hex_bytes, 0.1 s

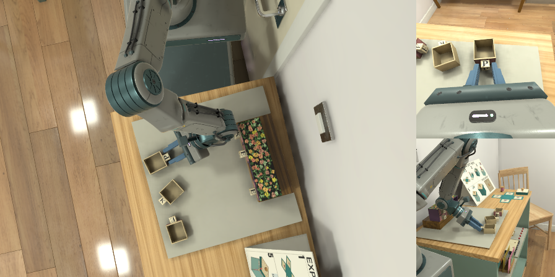R -122 1382 47, -69 64 -34, -45 0 89, 28. Camera 2214, -1 100 7, 100 1 0

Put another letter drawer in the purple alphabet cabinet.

7F47FD815800800800C6E
